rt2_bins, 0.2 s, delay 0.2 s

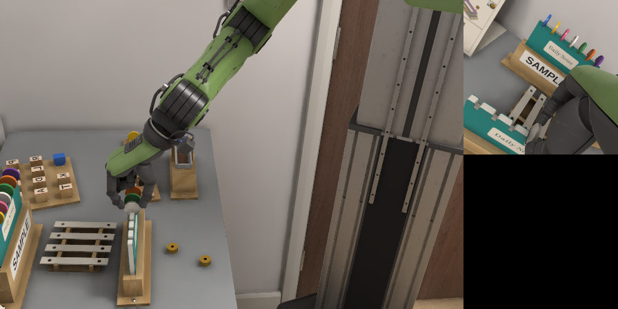R 407 -439 148, -1 2 -100, 50 -87 -2, 14, tips 16 26 124, 15 65 125, 7 45 63, -10 43 56. Base. Camera 1094 18 787, -78 -30 -54, -38 92 5

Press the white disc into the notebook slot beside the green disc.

0 128 128 128 128 128 128 254 127 127 129 128 128 128 128 128 128 128 128 128 128 128 128
